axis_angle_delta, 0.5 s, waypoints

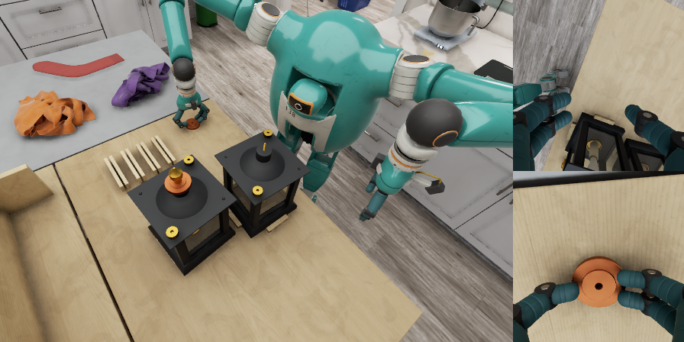R 269 -388 8, 0 0 -100, -93 36 0, 36, tips 0 -27 129, 12 26 130, -12 26 130. L 422 277 267, 0 0 -100, 100 0 0, 59, tips 0 38 145, 12 -38 147, -12 -37 147. Base. Camera 827 197 770, -53 -27 -80, -53 85 7

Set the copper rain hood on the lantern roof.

right position: 0.0 0.0 -0.1; gripper: 3.1; thumb: 0.0 0.1 0.1; index: 0.0 -0.1 0.1; middle: 0.0 -0.7 0.1
left position: 0.0 0.0 0.0; gripper: 5.9; thumb: 0.0 0.1 0.0; index: 0.0 -0.1 0.0; middle: 0.0 0.0 0.0
